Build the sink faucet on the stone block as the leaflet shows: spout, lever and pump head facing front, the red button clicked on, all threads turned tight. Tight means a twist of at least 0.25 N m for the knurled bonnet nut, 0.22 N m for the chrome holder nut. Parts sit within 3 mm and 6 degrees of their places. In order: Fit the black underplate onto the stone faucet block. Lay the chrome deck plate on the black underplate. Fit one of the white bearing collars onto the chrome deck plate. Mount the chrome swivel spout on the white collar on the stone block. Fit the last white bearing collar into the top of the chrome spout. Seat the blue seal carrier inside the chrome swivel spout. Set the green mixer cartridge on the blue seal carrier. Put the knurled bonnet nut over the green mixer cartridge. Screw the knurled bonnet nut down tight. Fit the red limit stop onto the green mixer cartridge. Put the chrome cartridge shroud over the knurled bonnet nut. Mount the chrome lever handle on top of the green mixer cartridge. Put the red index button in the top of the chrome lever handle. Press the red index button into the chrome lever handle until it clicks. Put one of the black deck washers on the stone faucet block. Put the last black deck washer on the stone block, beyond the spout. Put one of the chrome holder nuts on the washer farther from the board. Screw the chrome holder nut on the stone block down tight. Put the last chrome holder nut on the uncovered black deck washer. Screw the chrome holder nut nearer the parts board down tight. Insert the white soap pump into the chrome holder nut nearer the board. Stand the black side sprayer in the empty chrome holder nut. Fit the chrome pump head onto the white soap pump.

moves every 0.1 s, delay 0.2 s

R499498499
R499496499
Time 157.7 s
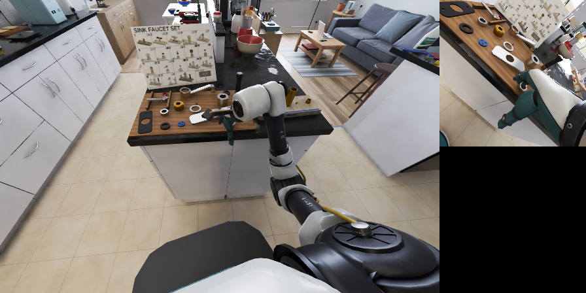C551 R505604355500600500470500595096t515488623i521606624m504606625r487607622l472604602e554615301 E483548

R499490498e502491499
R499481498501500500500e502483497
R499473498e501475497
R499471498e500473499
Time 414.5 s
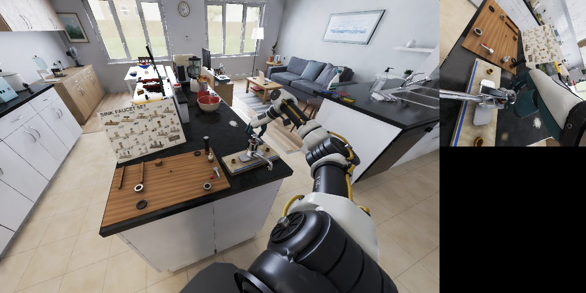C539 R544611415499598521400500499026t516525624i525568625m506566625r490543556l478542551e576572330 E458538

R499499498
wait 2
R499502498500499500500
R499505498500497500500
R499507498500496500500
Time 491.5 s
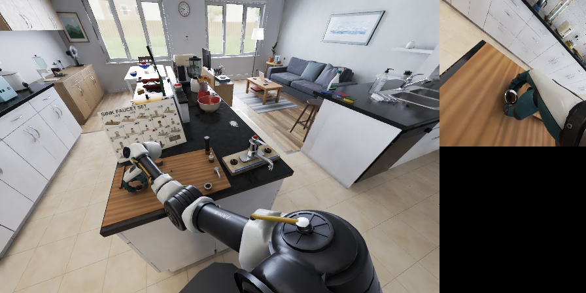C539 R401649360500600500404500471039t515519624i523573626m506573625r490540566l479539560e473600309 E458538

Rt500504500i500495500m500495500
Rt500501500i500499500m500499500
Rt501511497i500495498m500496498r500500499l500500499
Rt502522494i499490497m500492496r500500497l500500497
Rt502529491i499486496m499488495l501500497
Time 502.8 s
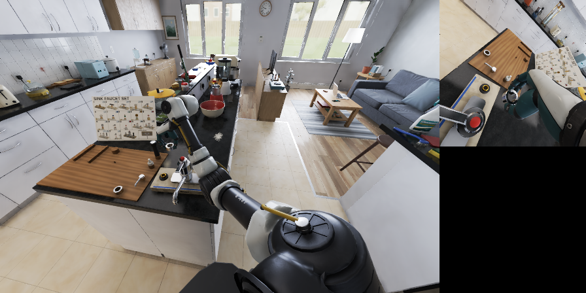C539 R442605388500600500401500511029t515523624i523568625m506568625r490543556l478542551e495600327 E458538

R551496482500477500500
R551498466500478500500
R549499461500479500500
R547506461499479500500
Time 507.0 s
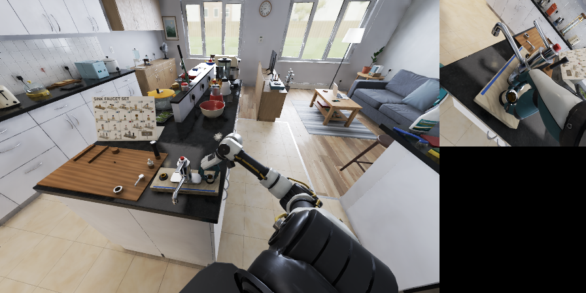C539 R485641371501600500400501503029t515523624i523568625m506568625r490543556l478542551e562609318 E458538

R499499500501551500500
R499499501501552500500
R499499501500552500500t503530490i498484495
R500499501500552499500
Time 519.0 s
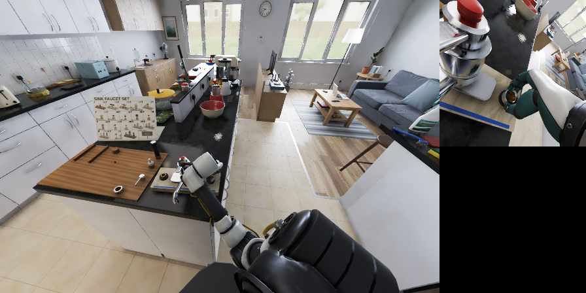C538 R486641371500600500517500599029t516523624i525568625m506567624r490543556l478542551e520634290 E458538

R499498500500498499500t500499500i500501500m500501500
R499498500500496499500t500497500i500503500m500503500
R499498500499484500500t500496500i500505500m500505500
R499499499499470500500t499494500i500509500m500510501r500498504l500499504
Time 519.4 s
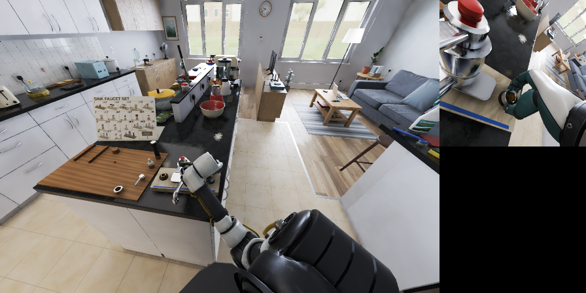C539 R486641371500600500515500599032t516521625i525569626m506568625r490543556l478542551e520634290 E458538

R499499499500457500500i499507500m500507501l500499503
R499499498500451500500t499498500i499504500r500498507l501498506
R499499498500447500500m500501500r500500504l500500503
R498499497499447500500t500501500r500500504l500500503
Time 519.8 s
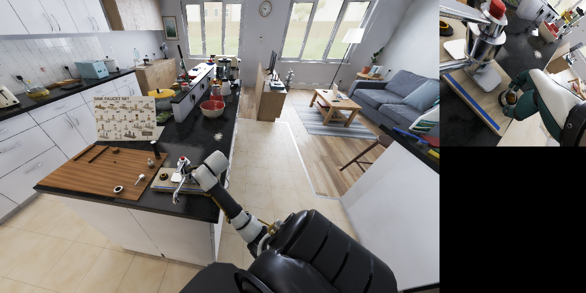C539 R486641372500600500471500596047t515515625i524577626m506576626r490541559l478540554e534633293 E458538

R498499497499447501500t500501500l500500502
R498499498499447501500r499500502
R498498498499448501500
R498498499499448501500r500499501l501500501
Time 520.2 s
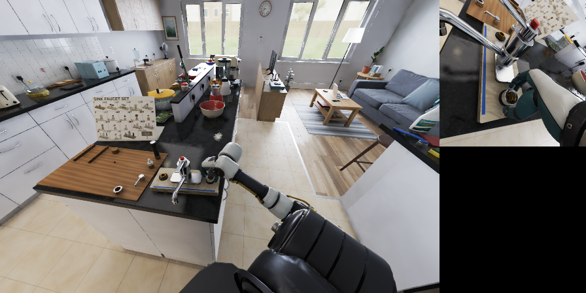C539 R485642371501600500410501543046t515516625i524578626m506577626r490541564l478540558e565614310 E458538

R499498499499448501500r500499501
R499498499499447501500
R499498498499449501500r500500501l500499501
R498498498499453501500
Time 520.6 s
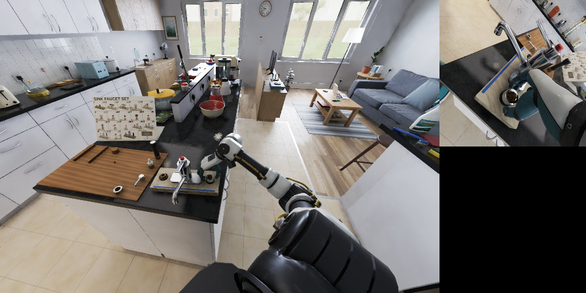C539 R486641371501600500402501482046t515516625i524578626m506577626r490540565l479540559e561610318 E458538

R499498497499466500500
R499497497500483500500
hold
R500498499500499500500
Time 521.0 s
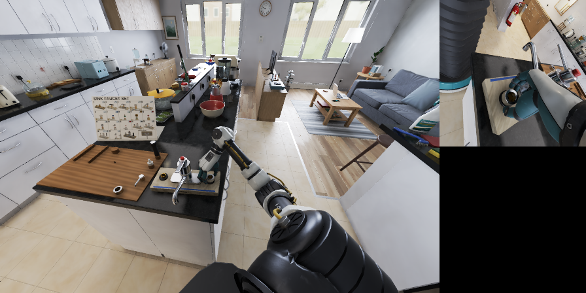C539 R486641370500600500427500432046t515516625i524578626m506577626r490540566l479539560e542612324 E458538

hold
hold
Rt500505500i500494500m500495500
R500498498
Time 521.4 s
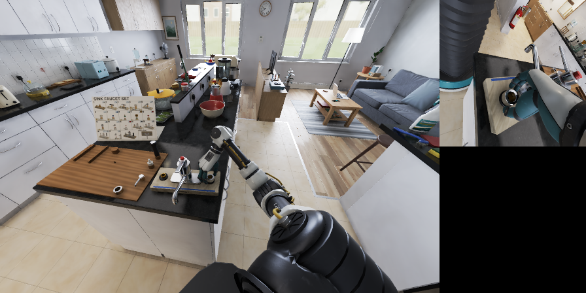C539 R485641370500600500428500431046t515516625i524578626m506577626r490540566l479539560e541612325 E458538

Rt500505500i500494500m500495500
Rt500505500i500494500m500495500
Rt500499500i500494500m500495500
Rt500499500i500494500m500495500
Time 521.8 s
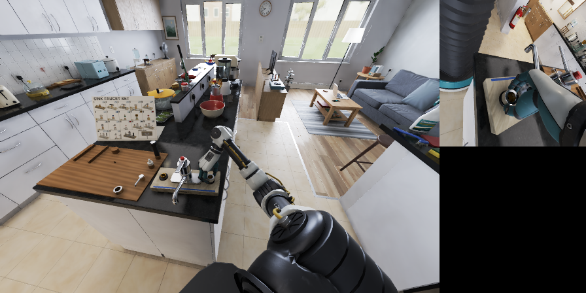C539 R486641370500600500428500431035t515520625i524570626m506571626r490540566l479539560e541612324 E458538

Ri500499500m500497500
Rt501515497i499494498m500496498r500500499l500501499
Rt503527493i498489496m500491496r500500497l501500497
Rt504535489i498484495m500487494
R500498499500503500500t504529491i498485495m500488495r500500497l501501497
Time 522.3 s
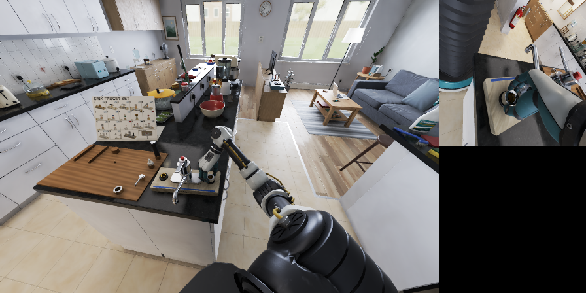C539 R485641370500600500428500431032t514520625i524568626m506567626r490540566l478539560e541612324 E458538

R500498499500515500500t503522494i499488496m500490496r500500497l501501497
R500499499500530499500
R500499499501544499500i498488497r500500497l500500498
R500499499501552500500t503525493i497486497m499489496r500500497l500500498
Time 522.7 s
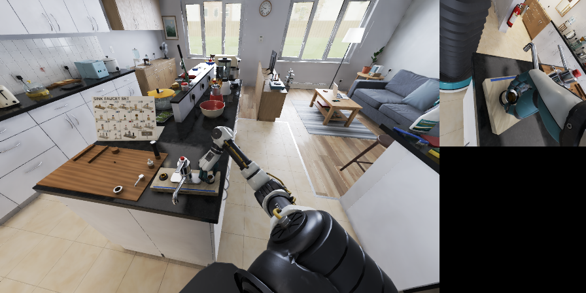C539 R486641370500600500422500437029t514523624i524568625m507567625r490540562l479540556e544612324 E458538

R500498499501553501500t504528491i497485496m499487495l500500498
R500499499500552501500t504531490i497483495m499486495r500501497l500501498
R499499500500551500500
R499499500500553500500t504530490l500501499
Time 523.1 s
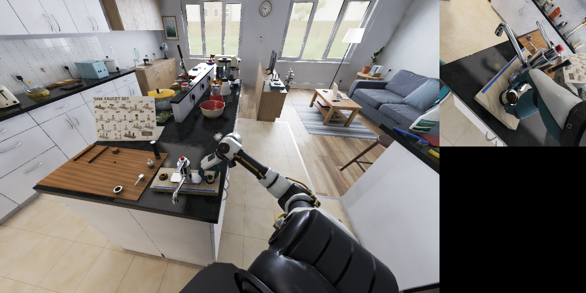C539 R485641371501600500400501498030t514523624i524568626m506568625r490540559l479540553e563609317 E458538

R499499500501553500500r500501499l500501499
R500499500501554500500
R500499500501554499500
R500499500500554499500r499501499
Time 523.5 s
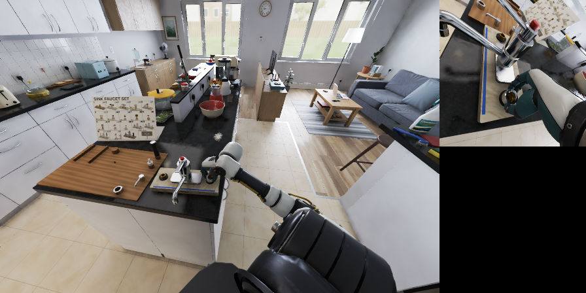C539 R485641371500600499424500565029t515523624i523568626m506567625r490541557l478541552e561619306 E458538

R500499500500550499500
R500499500500545499500
R499498500500533498500
R499498500500517498500
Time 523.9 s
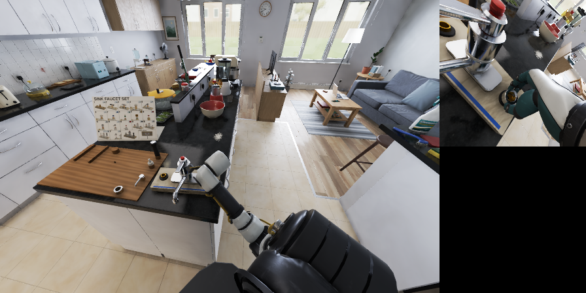C538 R486641371499600500486500599029t515523624i523568626m506567625r490542556l478542551e532634293 E458538

hold
hold
Rt502524493i499488496m500490496
Rt501508499i500496499m500497499
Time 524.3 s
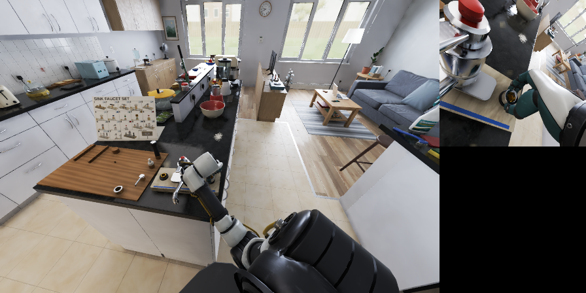C538 R486641371500600500516500599029t515523624i523567626m506567625r490542556l478542551e521634290 E458538

R500499500500499500500t500499500i500501500m500501500
R500499499500496500500t500497500i499503500m500503500
R499499499500484500500t500496499i499506500m500505500
R499498499500470500500t500493500i500510500m500510500r500500503l501498502
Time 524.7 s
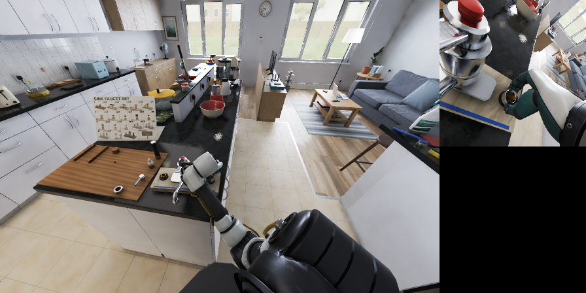C539 R486641371500600500515500599033t515520625i524568626m506567625r490542556l478542551e521634290 E458538

R499498499500458500500t500496500i501508500m500508500r500499504l501497503
R499498499500451500500t500499500i501504500r500498507l500499504
R499499498500447500500l500499503
R498498497500447501500r500500504
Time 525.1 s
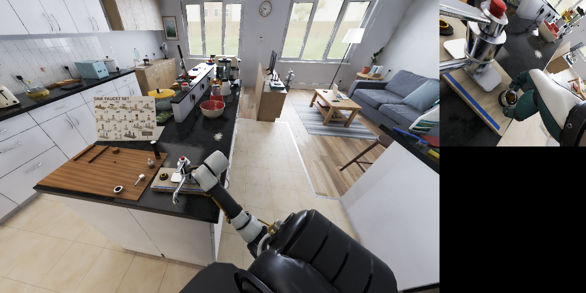C539 R486642371501600500471500596048t515515624i523578626m506577625r490541559l479539553e534633293 E458538

R498498497499447501500t500501500r500500502l500500502
R498498498499448501500r500500502l501500502
R498499499499448501500r500500502
R498498499499449501500r500500502l501500502
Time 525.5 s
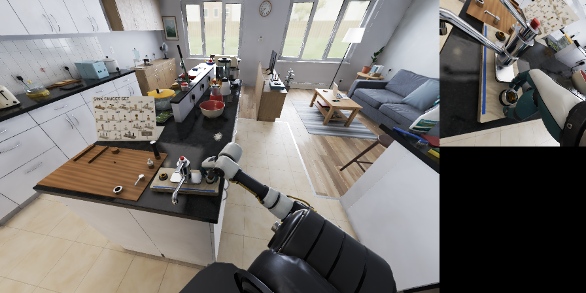C539 R485642371502600500410501543046t515516624i524578626m506577625r490540564l478539557e565614310 E458538

R498498499499448501500
R499498499499447501500l500500502
R499498499499449501500
R499497498500454501500
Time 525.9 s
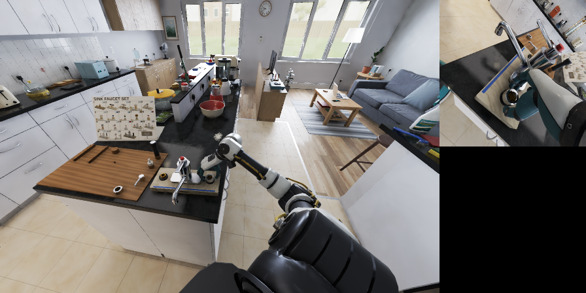C539 R486642370501600500402501481046t515516624i524578626m506577625r490540566l479539559e561610318 E458538

R498497498500467501500
R499498498499483500500
hold
R500498498500499499500
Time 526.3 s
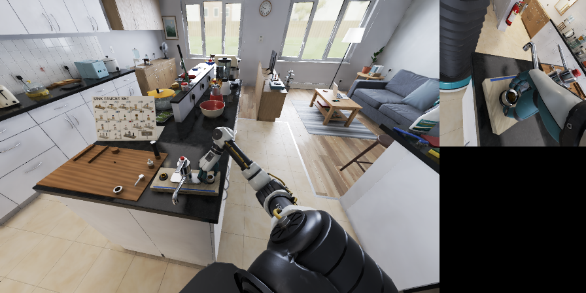C539 R486641370499600500426500433046t515516624i524578626m506577625r490540566l478539560e544612324 E458538

hold
hold
Rt500505500i500495500m500495500
hold
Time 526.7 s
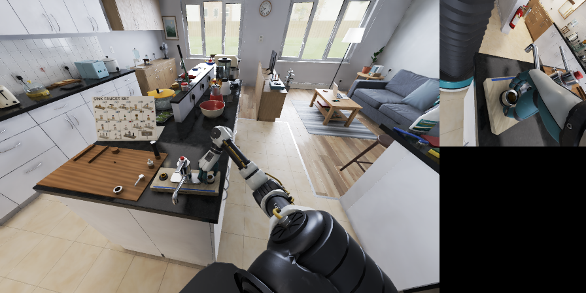C539 R485641370500600500428500431046t515516624i524578626m506577625r490540566l478539560e541612324 E458538

Ri500495500
Rt500504500i500494500m500496500
Rt500499500i500494500m500496500
Ri500494500m500496500
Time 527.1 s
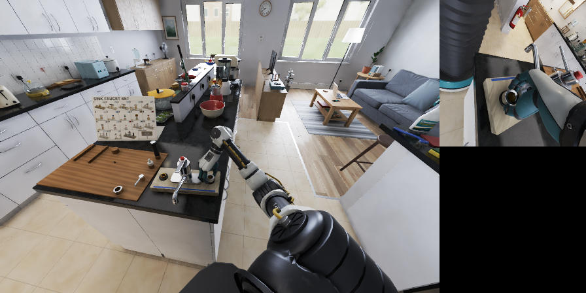C539 R485641370500600500428500431037t515520624i524572626m506573625r490540566l478539560e541612324 E458538

Ri500497500m500496500
Ri500499500m500495500
Rm500498500
Rt501512498i499493498m500496498r500500499l500500499
Rt502524494i498487496m500491496r500500497l501500497
Rt503532490i498483494m500486494
R500498499500503500500t502527492i498485495m500487495r500500497l501501497
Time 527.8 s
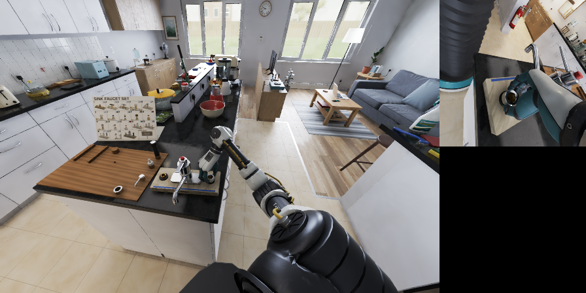C539 R485641370500600500428500431031t515521624i524567625m506567625r490540565l478539559e541612324 E458538

R500498499500515500500t501520495i498488496m500490496r500500497l501501497
R500498500501530500500i498488497
R501499500501544500500t502522494m499489496r500500497l500500498
R501499500501552500500t502525493i498486496m499488495r500500497l500500498
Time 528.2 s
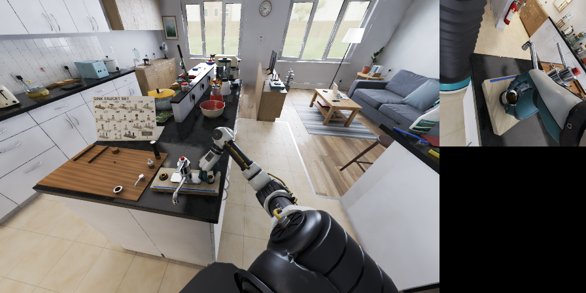C539 R486641370500600500419500441030t515522624i524566625m507567625r490540562l479540555e544612324 E458538

R500499500500553500500t503528492i497484495m499486495l500500498
R500499500500552501500t503528491i497483494m499485494r500501497l500501498
R500499500501552500500t504528491
R500499500501552500500l500501499
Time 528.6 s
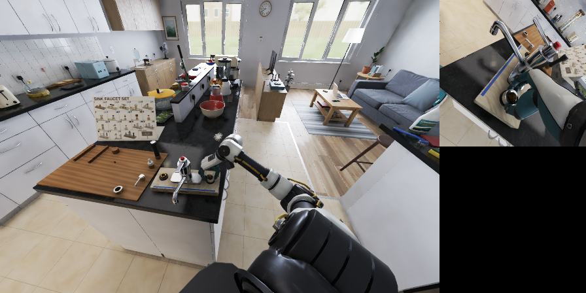C539 R485642370501600499400501507029t514523624i524567625m506568625r490540559l479540553e562610317 E458538

R500499501501553500500
R500499501501553500500r500501499l500501499
R500498500500554499500
R500499500500553499500
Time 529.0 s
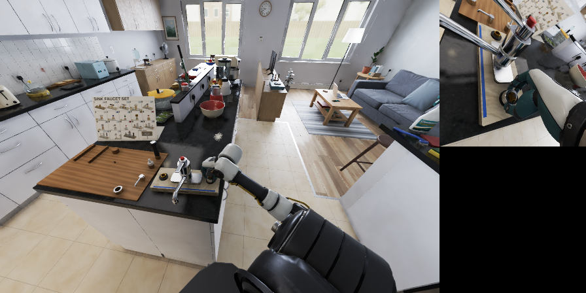C539 R486642371499600500437500578029t515522624i524566625m505566625r490541557l478541551e555624302 E458538

R500499500500550499500t502529491m501487495r499501499
R500498499500544499500
R500498499500532498500
R500498499500516498500
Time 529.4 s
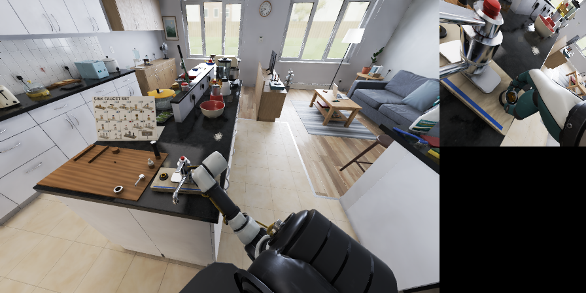C538 R486642371499600500495500600029t515522624i524566625m506566625r490542556l478542551e532634292 E458538

hold
hold
Rt503522494i498488496m500490496
Rt501508499i499496499m500497499
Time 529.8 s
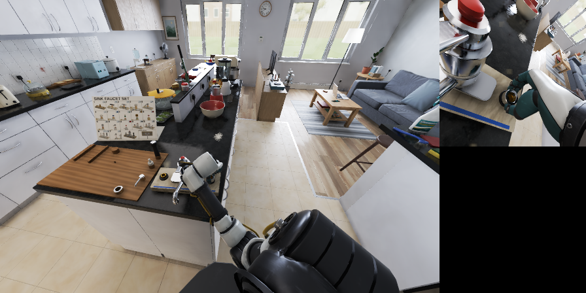C539 R486642371500600499516501599029t514522624i525566625m506567625r489543556l478542551e520634290 E458538

R500498499500499500500t500499500i500501500m500501500
R500499499500496500500t500497500i500503500m500503500
R500499499500484500500t500496500i500505500m500505500
R499499499500470500500t500493500i500511500m500510500r500500503l500498504
R499498499501458501500t501495500i499509500m500508500r500499504l500499503
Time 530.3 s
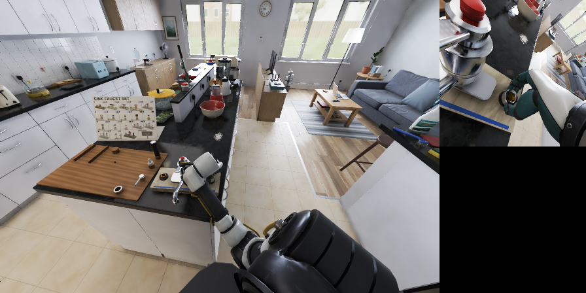C539 R486642371500600499512501599034t514519624i525568625m506569625r489543556l478542551e521634290 E458538

R499498499500450501500t501499500i499505500r500498507l501498506
R499498498500447501500m500501500r500499504l501500503
R498498498500447501500r500500504l500500503
R498498497499447501500t500501500r500500502l500500502
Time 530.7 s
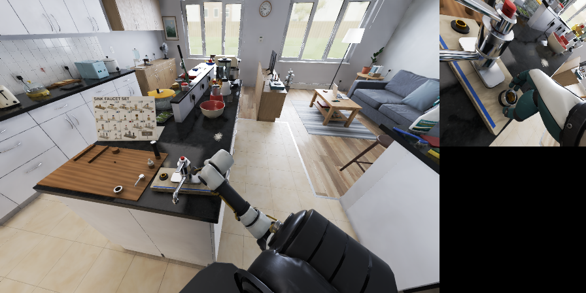C539 R486642372501600500454500589048t515515624i524578625m506578625r490541561l478540556e542631296 E458538

R498498498499447501500r500500502
R498498498499449501500r500500502
R498498499500449501500l501500501
R498498499499448501500r500499501
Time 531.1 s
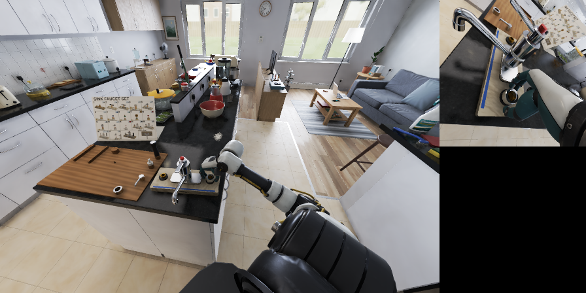C539 R486642370501600500406501535046t515516624i524577625m506578625r490541564l478540558e565613310 E458538

R498498499499447501500
R498497498499448501500l500499501
R498497498499453501500
R499497498499466500500
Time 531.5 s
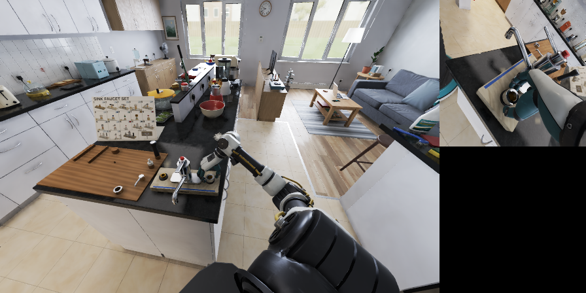C539 R486642370501600500407501464046t515516624i524577625m506578625r490540566l479540559e556610320 E458538

R499498498500483500500
hold
hold
hold
